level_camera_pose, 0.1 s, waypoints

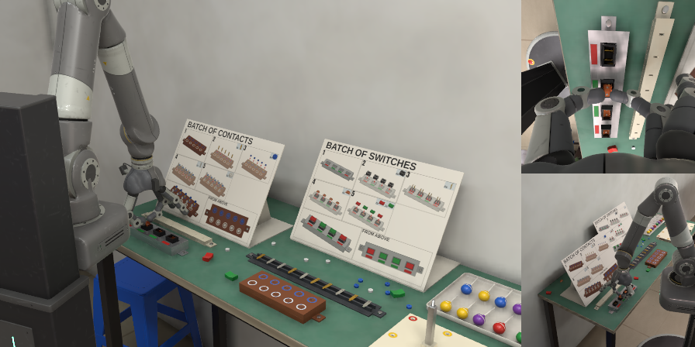R -334 715 1540, -2 100 5, 71 -3 71, 6, tips 0 -17 158, 30 115 164, 0 13 160, -30 115 164. Base. Camera 760, 0 35 94, 100 1 0
R417679635498600505571497571006t500500500i500500500m500500500r500500500 B500500500

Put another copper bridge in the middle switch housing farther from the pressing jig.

R416677635498600506570497572010t500497500m500502500
